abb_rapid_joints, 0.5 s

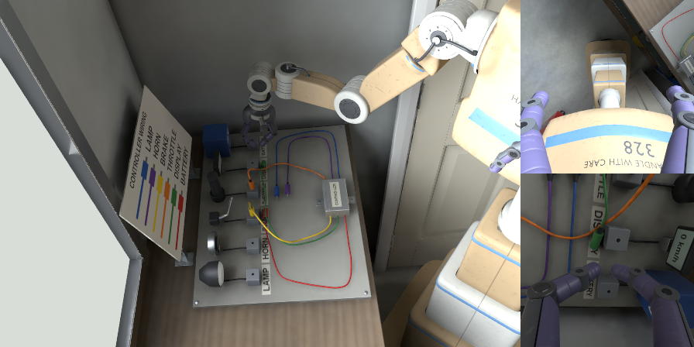R joints 10 29 85 63 -27 -88 -15, 160 -721 966, 15 -6 -99, 71 -69 15, 9, tips 0 -14 144, 0 11 144. L joints 161 -11 -117 82 -49 74 -75, 284 -2 1446, 0 0 -100, 0 -100 0, 126, tips 0 75 146, 0 -74 147. Torso joints 737. Base. Camera 851 -1 2090, -42 -45 -79, -63 77 -10
T_ROB_R: MoveAbsJ [10.3,28.8,84.6,62.8,-26.6,-87.8,-15.2], vmax, fine, tool0;
T_ROB_R: g_MoveTo 9.2;
T_ROB_R: Set_thumb [0.0,-14.4,143.6];
T_ROB_R: Set_index [0.0,11.4,143.7];
T_ROB_L: MoveAbsJ [160.6,-11.5,-117.4,81.8,-48.5,73.8,-74.8], vmax, fine, tool0;
T_ROB_L: g_MoveTo 126.1;
T_ROB_L: Set_thumb [0.0,74.6,146.0];
T_ROB_L: Set_index [0.0,-74.0,146.6];
Set_torso [737.5];
Set_base [0.0,0.0,0.0];

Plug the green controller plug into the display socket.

T_ROB_R: MoveAbsJ [6.6,29.2,73.5,52.0,-14.5,-76.3,-5.8], vmax, fine, tool0;
T_ROB_R: g_MoveTo 22.6;
T_ROB_R: Set_thumb [0.0,-20.1,146.1];
T_ROB_R: Set_index [0.0,19.1,147.1];
T_ROB_L: MoveAbsJ [160.6,-11.5,-117.4,81.7,-48.5,73.8,-74.8], vmax, fine, tool0;
